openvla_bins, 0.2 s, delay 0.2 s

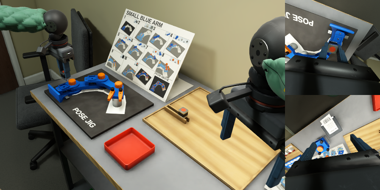R 191 108 477, -1 82 58, -42 -53 74, 110. L -311 -88 1052, 0 82 58, -72 -40 57, 27. Base. Camera 663, 1 -81 -58

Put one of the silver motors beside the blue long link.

128 128 128 128 128 128 255 126 135 135 128 131 130 2 128 128 128
